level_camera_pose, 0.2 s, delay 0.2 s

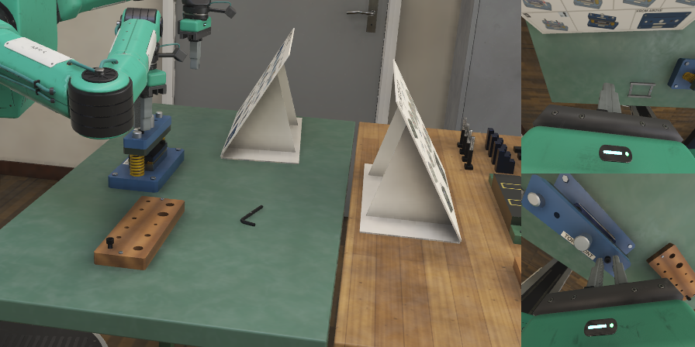R -233 450 1542, 0 100 0, 71 0 -70, 18. L -153 400 1954, 0 100 0, -27 0 -96, 0. Base. Camera 582, 2 34 94, 100 -5 0
R442612636500600500571500430018 L462600739500600500473500404000 B500500500

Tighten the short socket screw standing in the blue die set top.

R442615636499600500577500436018
